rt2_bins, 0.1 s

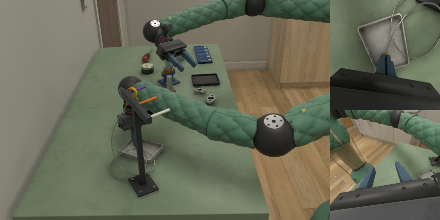R 845 129 246, -72 53 -44, 56 82 7, 56. L 995 339 25, -5 12 -99, 72 70 4, 3. Camera 627 1338 775, 22 -84 -50, -97 -22 -5

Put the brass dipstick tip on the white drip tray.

0 128 128 128 128 128 128 125 128 128 128 128 128 128 255
